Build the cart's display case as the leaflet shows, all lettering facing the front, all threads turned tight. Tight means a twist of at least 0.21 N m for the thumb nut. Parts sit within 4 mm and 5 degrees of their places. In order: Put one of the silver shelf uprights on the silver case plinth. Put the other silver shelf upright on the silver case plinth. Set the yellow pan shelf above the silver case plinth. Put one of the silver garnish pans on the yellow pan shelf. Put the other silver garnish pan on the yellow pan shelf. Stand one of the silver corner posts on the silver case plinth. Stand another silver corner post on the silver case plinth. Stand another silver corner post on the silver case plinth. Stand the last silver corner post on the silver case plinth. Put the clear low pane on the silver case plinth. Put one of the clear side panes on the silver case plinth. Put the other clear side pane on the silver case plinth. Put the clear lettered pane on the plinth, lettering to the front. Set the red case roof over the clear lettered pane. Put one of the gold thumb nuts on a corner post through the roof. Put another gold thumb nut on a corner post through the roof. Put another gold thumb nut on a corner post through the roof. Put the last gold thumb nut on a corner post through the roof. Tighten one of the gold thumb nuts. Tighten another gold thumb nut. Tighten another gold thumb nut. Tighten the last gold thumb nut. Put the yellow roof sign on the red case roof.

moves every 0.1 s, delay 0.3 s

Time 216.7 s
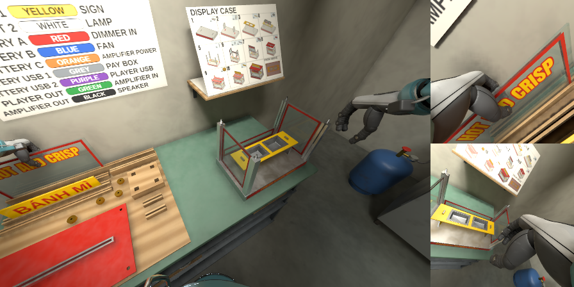C545 R590570328500600500499500600036t515521624i521572625m504572626e634546250 L329618338499600500550500413014t515467624i521438626m504438625e371548255 E500545

Lt500494500i500507500m500505500
Lt500494500i500506500m500505500
Li500505500m500505500
Lt500499500i500502499m500505500
Lt500493498i499506498m500501499
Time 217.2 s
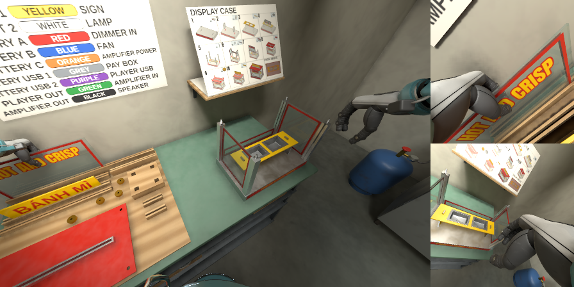C545 R590570328500600500499500600036t515521624i521572625m504572626e634546250 L329618338499600500550501413004t515463625i521445626m504444625e371548255 E500545

Lt501487495i499509496m500502498
Lt502482492i499512495m500503497
Lt502483493
Lm500505498
Li498512495
L501500500
L501500501
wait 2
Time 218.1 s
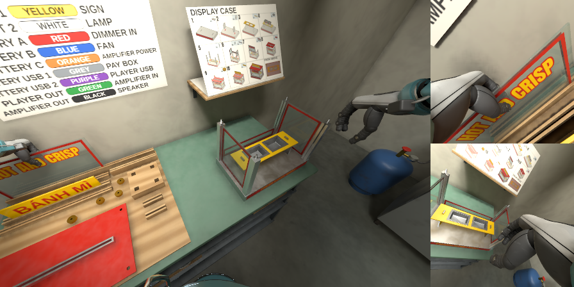C545 R590570328500600500499500600036t515521624i521572625m504572626e634546250 L329618338499600500550501413000t515461624i522447626m504447625e371548255 E500545

L501499500
hold
L500492500
L500479500
L501468500
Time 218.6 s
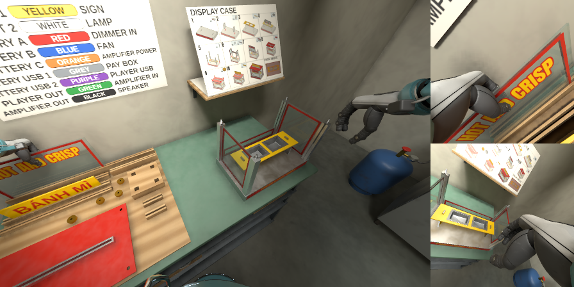C545 R590570328500600500499500600036t515521624i521572625m504572626e634546250 L330618339499600500550500413000t515461624i521447626m504447625e371548255 E500545

L502462498
L506459496
L512455492500500499500
L516456489
L516460488
